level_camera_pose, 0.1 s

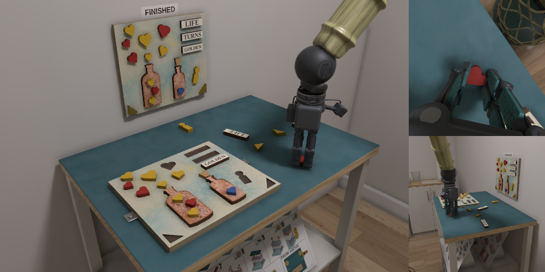R 239 452 728, 0 100 0, -32 0 -95, 31. Base. Camera 477, -1 47 88, 100 2 0
R560613432500600500468500405031 B500500500

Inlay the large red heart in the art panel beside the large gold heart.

R559609432500600500469500405025
